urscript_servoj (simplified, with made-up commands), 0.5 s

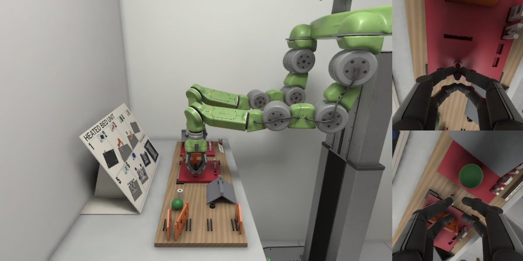R joints -2 4 68 32 132 131 -79, 570 -184 117, 0 0 -100, -84 -55 0, 16, tips 18 -16 147, 18 16 147, -18 15 146, -18 -15 146. L joints -18 14 61 20 37 -114 58, 578 37 76, 1 0 -100, -100 -5 -1, 5, tips 18 10 146, 18 -11 146, -18 -5 146, -18 6 146. Torso joints 810. Base. Camera 596 977 582, -2 -94 -33, -100 2 -1
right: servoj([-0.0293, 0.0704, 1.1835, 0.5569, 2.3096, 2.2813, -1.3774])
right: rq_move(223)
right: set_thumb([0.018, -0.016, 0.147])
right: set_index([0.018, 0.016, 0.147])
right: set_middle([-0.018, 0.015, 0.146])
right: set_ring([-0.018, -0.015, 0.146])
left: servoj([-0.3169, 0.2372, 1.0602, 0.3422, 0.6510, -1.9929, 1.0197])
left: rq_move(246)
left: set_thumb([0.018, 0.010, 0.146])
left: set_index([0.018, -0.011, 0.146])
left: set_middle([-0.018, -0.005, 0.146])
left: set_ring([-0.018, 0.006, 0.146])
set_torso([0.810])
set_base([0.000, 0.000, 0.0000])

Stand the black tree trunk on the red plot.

right: servoj([-0.0293, 0.0736, 1.1807, 0.5554, 2.3103, 2.2803, -1.3768])
right: set_thumb([0.018, -0.015, 0.146])
left: servoj([-0.3176, 0.2428, 1.0269, 0.3450, 0.6322, -1.9577, 1.0016])
left: rq_move(255)
left: set_thumb([0.018, 0.000, 0.142])
left: set_index([0.017, 0.004, 0.139])
left: set_middle([-0.018, 0.009, 0.139])
left: set_ring([-0.018, -0.007, 0.139])
set_base([0.000, 0.000, 0.0001])
